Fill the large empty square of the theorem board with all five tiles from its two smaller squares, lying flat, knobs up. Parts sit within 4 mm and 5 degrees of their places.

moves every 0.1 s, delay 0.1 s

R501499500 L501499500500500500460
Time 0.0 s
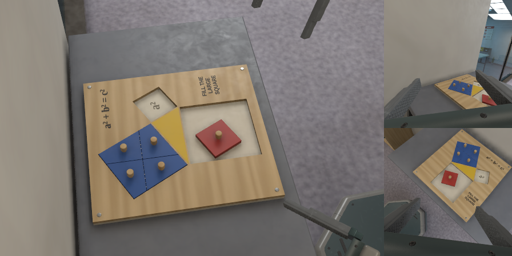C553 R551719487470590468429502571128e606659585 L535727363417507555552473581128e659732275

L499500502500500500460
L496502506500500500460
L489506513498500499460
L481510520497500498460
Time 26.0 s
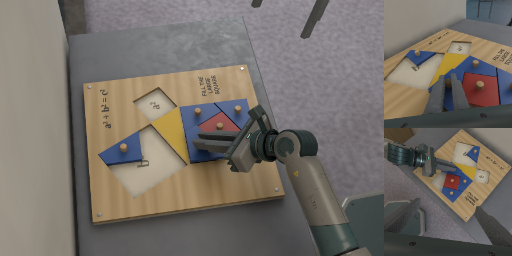C553 R550719487470590468429502571128e606658585 L507777448427553543551500586014e591757344

L501506499
hold
hold
L501500499
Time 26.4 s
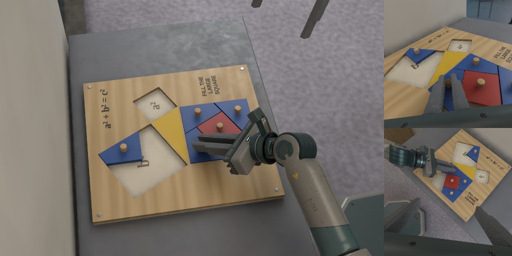C553 R550719487470590468429502571128e606658585 L507779448427553543551500586014e592758344

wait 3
L501499499500500500522
L501497499
L501494500
L500489500
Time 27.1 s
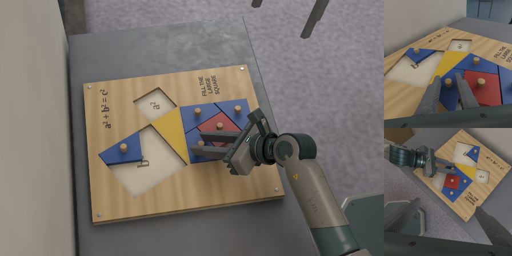C553 R550719487470590468429502571128e606658585 L507779448427553543551500586036e592758343

L496481500
L489474498
L473475496
L458483494500499500500e481478508
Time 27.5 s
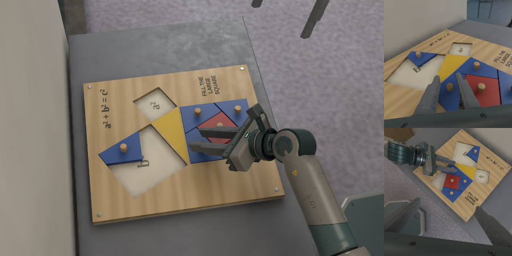C553 R551719487470590468429502571128e606658585 L504773448427553544551500586036e588753343

L446492493e481479513
L441498493501498500500
L440501493
L441501492
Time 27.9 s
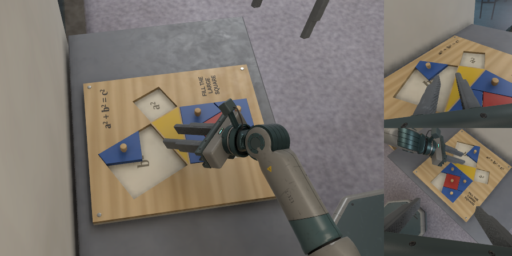C553 R550719487470590468429502571128e606658585 L486771446427553543550500586036e582746348

L448501493500499501500
L457501493
L470501495500499501500
L480500496
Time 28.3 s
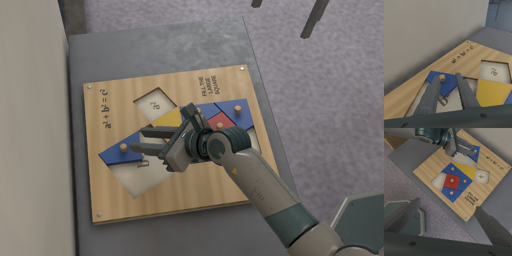C553 R550719487470590468429502571128e606658585 L469772444426553542549500587036e576739354

L490499498
hold
hold
hold
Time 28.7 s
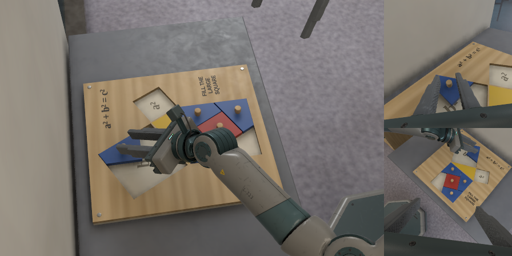C553 R550719487470590468429502571128e606658585 L465772444426553542549500587036e575738355

L498506502
L494513504
L491519505
L491518505
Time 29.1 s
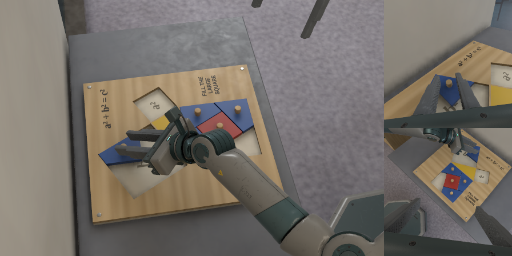C553 R551719487470590468429502571128e606658585 L463776445426553542549500587036e575738358

L494513503
hold
hold
hold
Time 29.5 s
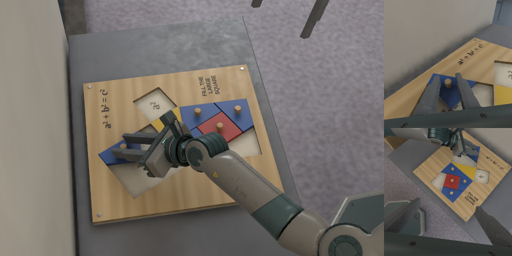C553 R550719487470590468429502571128e606658585 L461779446426553542549500587036e575739361

L501499499500500500464
hold
hold
hold
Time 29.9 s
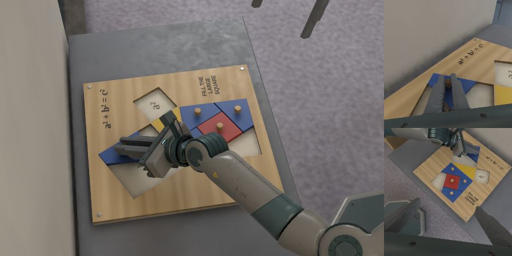C553 R550719487470590468429502571128e606658585 L461779446426553542549500587014e575739361

L501497499
L501493499
L502486500e499498501
L508476500
L518468501
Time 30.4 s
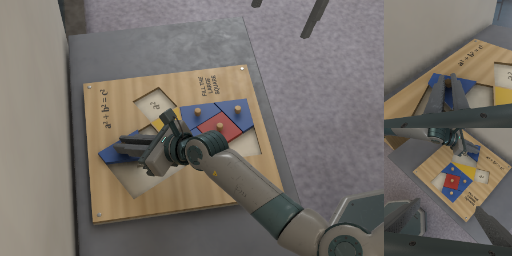C553 R550719487470590468429502571128e606658585 L461776446426553542549500587014e575738360

L536471501
L554480503
L566491503
L571496504e522529477
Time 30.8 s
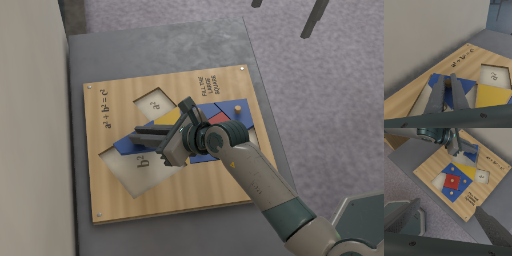C553 R551719487470590468429502571128e606658585 L476769447426553541549500587014e578742352

L572499505e523530482
L572500505e523529486
L572499504e523526488
L573499504
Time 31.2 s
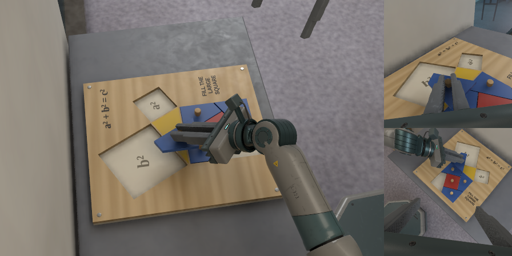C553 R550719487470590468429502571128e606658585 L500768448426553542549500587014e586752346

L573500504
L571502505
L562508504e522525500
L549515503
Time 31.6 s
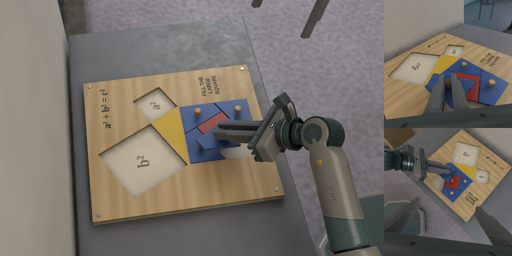C553 R551719487470590468429502571128e606658585 L523769450426552542549500587014e593759343

L532519502
L516518501
L507512500
hold
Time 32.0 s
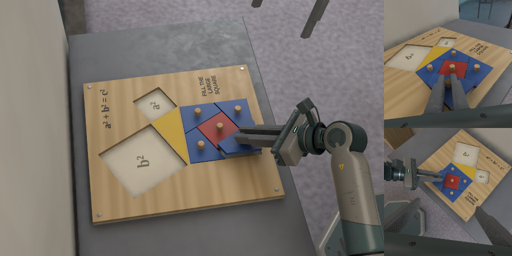C553 R550719487470590468429502571128e606658585 L531775450426553542549500587014e599765343

hold
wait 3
L501500500
L501501500
L501503500
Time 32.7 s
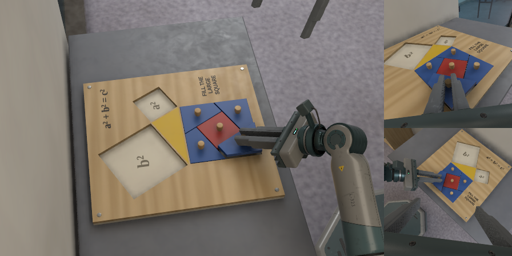C553 R550719487470590468429502571128e606658585 L531776450426553542549500587014e599765343

L501505499
L501506499
L502507499
L502506499
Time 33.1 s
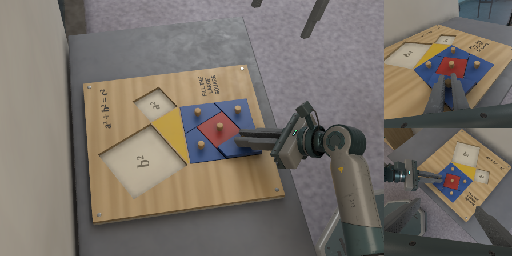C553 R550719487470590468429502571128e606658585 L531778450426553542549500587014e600766343

L502504499
hold
L501500499
hold
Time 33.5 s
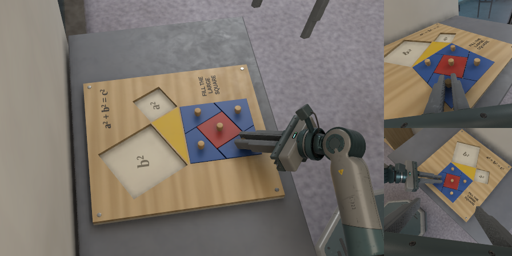C553 R550719487470590468429502571128e606658585 L531779450426553542549500587014e601766343

hold
L501498499500500500537
L501497499
L501494499
L501489499
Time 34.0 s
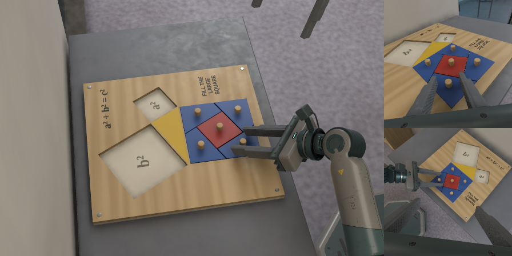C553 R550719487470590468429502571128e606658585 L531779450426553542549500587051e600766343

L501479498
L501468495
L501457487e485482493
L500451477
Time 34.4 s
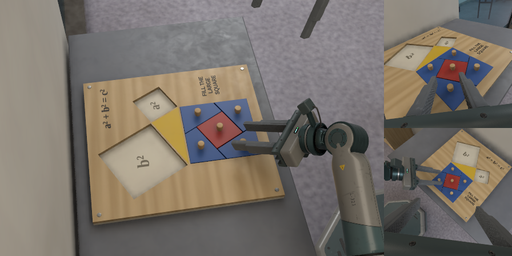C553 R550719487470590468429502571128e606658585 L531770449426553542549500587051e597762342

L499450467
L499451462
L499457463
L500464468
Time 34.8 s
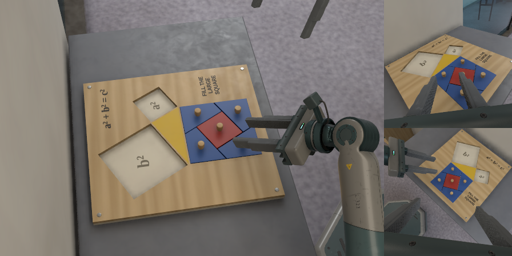C553 R550719487470590468429502571128e606658585 L531754437426553542549500587051e592753333

L500474476e497484482
L500482484
L501490492
hold
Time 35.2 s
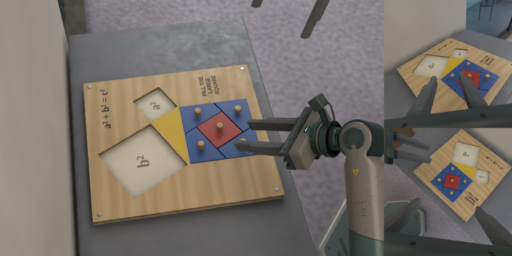C553 R551719487470590468429502571128e606659585 L530747431426553542549500587051e592748327

hold
hold
hold
hold
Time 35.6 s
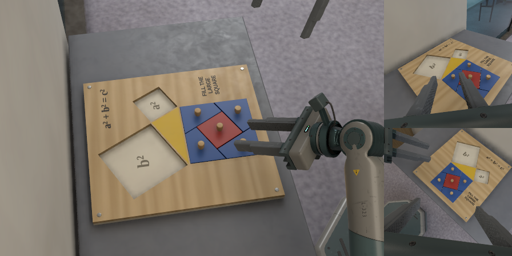C553 R550719487470590468429502571128e606658585 L530747431426553542549500587051e592748327

L501500499
hold
hold
hold
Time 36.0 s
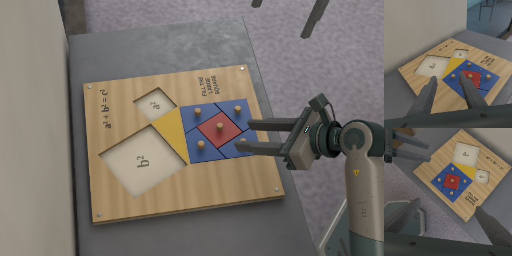C553 R550719487470590468429502571128e606658585 L530747431426553542549500587051e592748327

done
